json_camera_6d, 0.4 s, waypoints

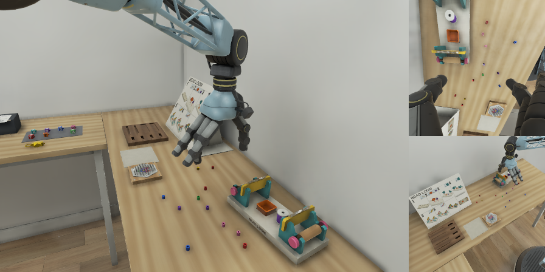R 48 40 734, -2 92 40, -85 20 -48, 133, tips 0 -79 176, 30 124 157, 0 77 178, -30 125 157. Base. Camera 529, 2 -92 -40
{"arm": {"position": [0.048, 0.040, 0.734], "rotation": [0.523, 0.350, -0.777, -0.852, 0.198, -0.485], "gripper": 0.133, "thumb": [0.000, -0.079, 0.176], "index": [0.030, 0.124, 0.157], "middle": [0.000, 0.077, 0.178], "ring": [-0.030, 0.125, 0.157]}, "base": [0.000, 0.000, 0.000]}

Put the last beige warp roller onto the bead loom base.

{"done": true}
